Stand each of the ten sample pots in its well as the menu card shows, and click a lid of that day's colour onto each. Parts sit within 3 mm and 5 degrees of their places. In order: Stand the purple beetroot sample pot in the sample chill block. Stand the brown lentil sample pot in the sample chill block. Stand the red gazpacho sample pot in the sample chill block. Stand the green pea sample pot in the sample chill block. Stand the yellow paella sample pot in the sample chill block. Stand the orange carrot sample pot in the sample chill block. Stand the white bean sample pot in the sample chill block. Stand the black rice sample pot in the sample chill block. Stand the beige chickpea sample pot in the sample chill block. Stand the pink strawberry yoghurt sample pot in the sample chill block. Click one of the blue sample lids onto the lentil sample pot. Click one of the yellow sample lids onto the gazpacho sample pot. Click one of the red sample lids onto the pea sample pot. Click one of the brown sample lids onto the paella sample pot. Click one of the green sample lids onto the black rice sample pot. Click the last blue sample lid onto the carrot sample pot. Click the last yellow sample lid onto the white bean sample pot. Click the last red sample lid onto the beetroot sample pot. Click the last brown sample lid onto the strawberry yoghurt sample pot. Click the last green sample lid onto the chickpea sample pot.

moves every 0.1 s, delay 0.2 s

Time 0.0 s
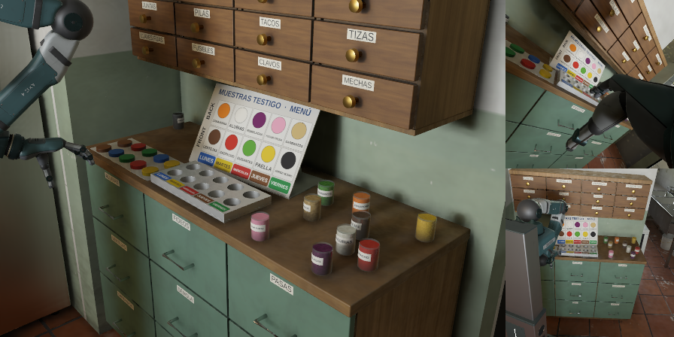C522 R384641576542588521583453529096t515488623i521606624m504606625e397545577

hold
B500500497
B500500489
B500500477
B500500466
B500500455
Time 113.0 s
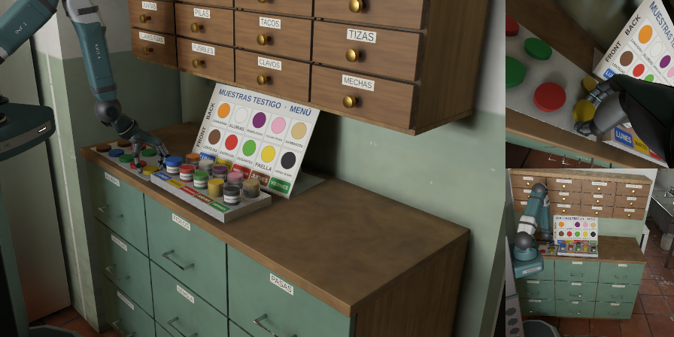C522 R424662637500600500587500549046t515516624i522577625m504577625e383523610

R527459476500508500500
R534470470500510500500
R540482465500511500500
R543493463500512500500
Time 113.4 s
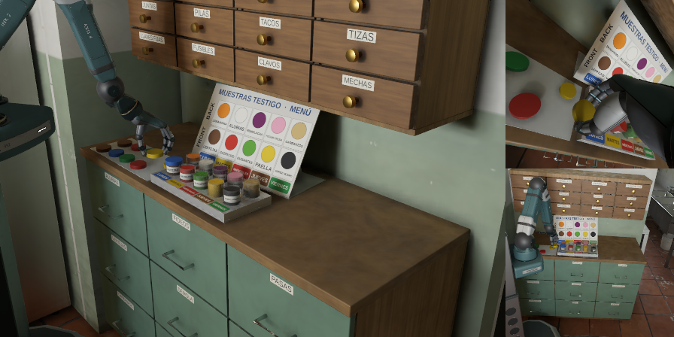C522 R431645631500600500591500542046t515516624i522577625m504576626e373512600

R543503462500511500500
R538510466500509500500t500504500i500497500m500499500
R530514474500507499500t501500500i500499500m500499500
R519513483500504499500t500501500i500499500m500499500
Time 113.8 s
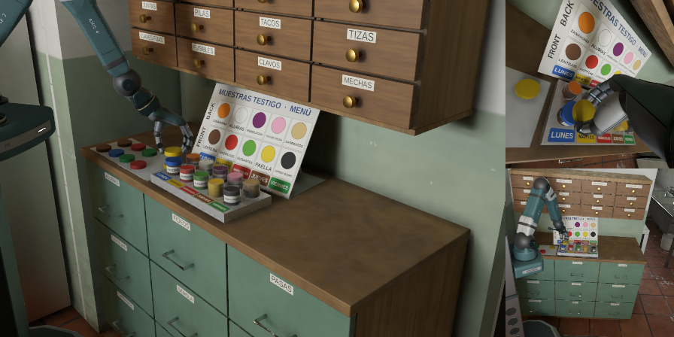C522 R447641617500600500596500527046t515516624i522577625m504576626e377513593

Rt500501500i500499500m500499500
hold
hold
R500500499
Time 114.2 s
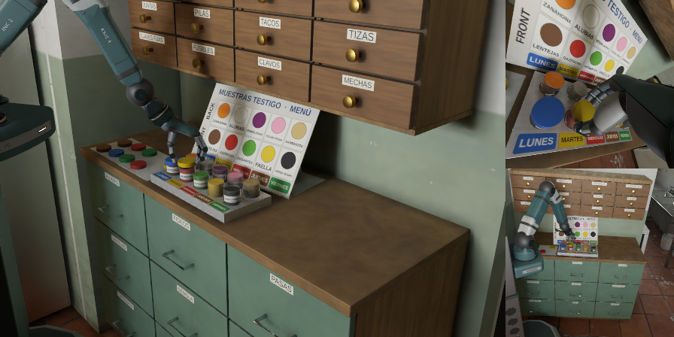C522 R456645610500600500598500520048t516514625i522577625m504576626e384517591

Rt500503500
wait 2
R501502500498498501500t500503499
R501504500497496501500t499504499
R501507501m500499499
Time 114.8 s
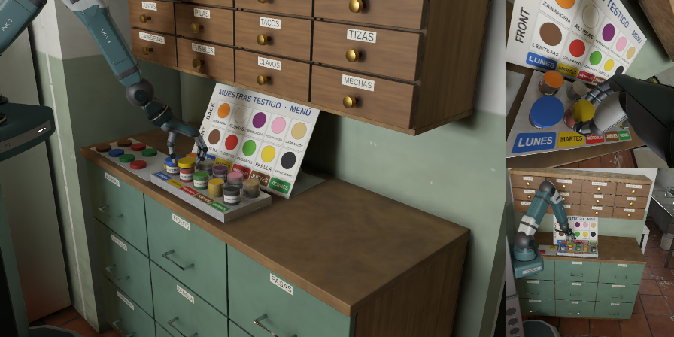C522 R456645610500600500598500520048t516514625i522577625m504576626e384517591

R500509500t500508500i499496500m500497499
R500511500t502521497i499487498m501492498
R500511500t503534492i499478495m501487497
R500511500t504538488i499475493m501486496
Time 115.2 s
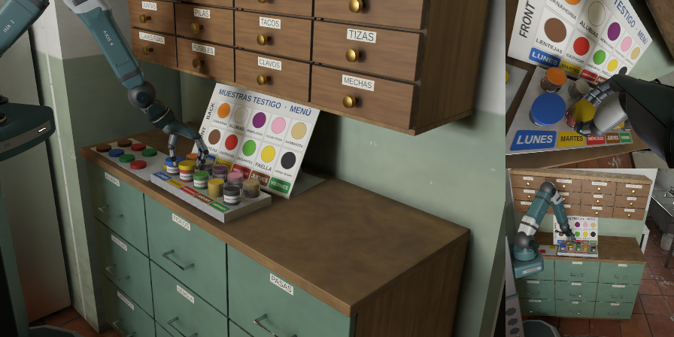C522 R456648610499600497597501524047t515515624i522577625m504577625e386519591

R500514500t504539487m500486496
Rt503539488i499476494
Rm501487497
R499510500
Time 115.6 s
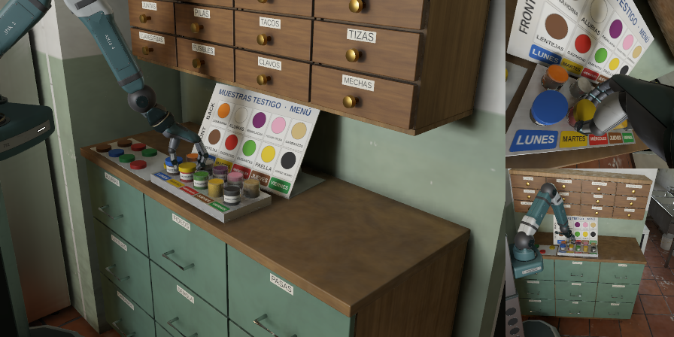C522 R456650610500600498597500524043t515516624i522574625m504574624e388521592

hold
R499509500
R499506500
R499502500t503530492i498483496m501490498
R499501500t501510499i499494499m500496499
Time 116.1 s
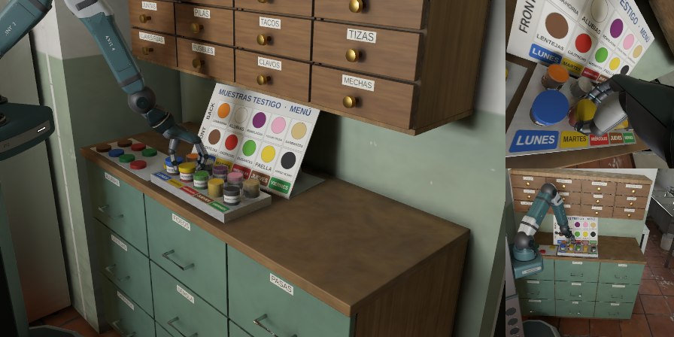C522 R456651610500600498597500524043t515516624i522574625m504574624e388521592

R499501500t500499500i500501500m500501500
Rt500497500i500503500m500503500
Rt500495500i500504500m500505500
Rt500495500i500506500m500506500
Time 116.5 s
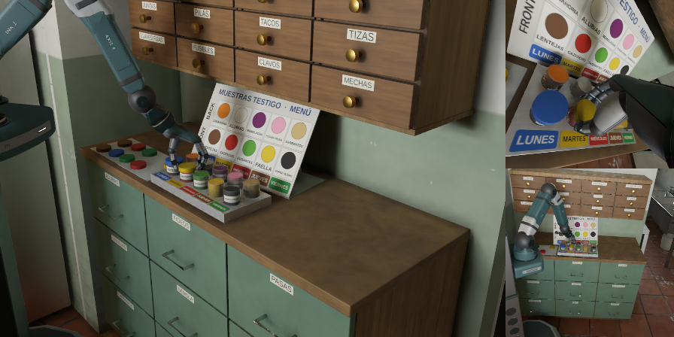C522 R456650610500600498597501524045t515515625i522575625m503575625e387521592

R500500500t500498500i499505500
R500498500t500501500i499502500m501502500
R500491500t500502500
R498483502500499500500t501500500i500501501m500501501
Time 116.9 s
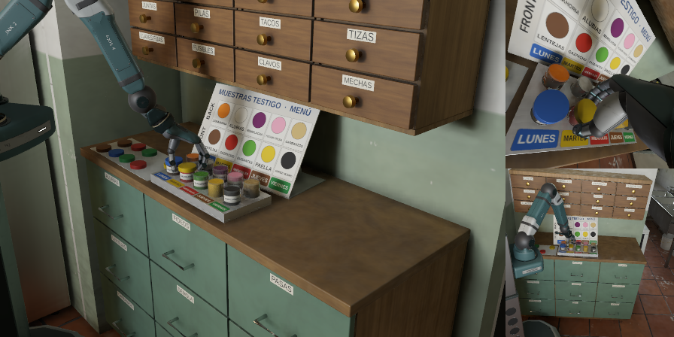C522 R456651610499600497597501524056t515510624i522582625m503581625e387521592

R493478507500498500500t500499500
R486479514500496500500i500501500
R477485524500494500500
R469492532501492500500
